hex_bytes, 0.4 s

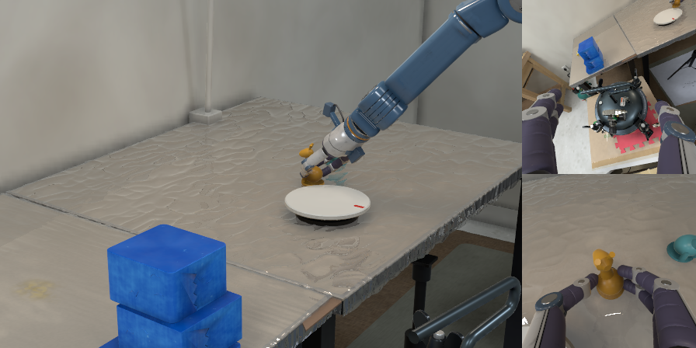R 109 587 1677, -50 71 50, 72 2 70, 28, tips 0 -23 145, 12 20 145, -12 26 146. L 376 322 828, -71 60 37, 67 43 61, 126, tips 0 75 145, 12 -74 147, -12 -74 147. Camera 621, 0 34 94, 100 0 0

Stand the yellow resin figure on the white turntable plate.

8CE74F5D48D37DB730E568007EE8078008028058007FF803800800800800800800000800800800800800800800800800
